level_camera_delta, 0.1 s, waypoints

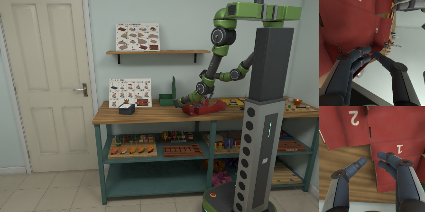R 476 566 2088, -6 99 -10, -90 -10 -43, 24, tips 0 -21 146, 12 20 147, -12 20 146. L 362 570 1891, 79 46 41, 43 -89 16, 3, tips 0 11 146, 12 -10 146, -12 -8 146. Base. Camera 1542, 0 30 95, 100 1 0

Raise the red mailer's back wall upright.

R497525499500500500500t500500500i500500500m500500500 L501506498501500498515t500500499i500500500m500472504 B500499500
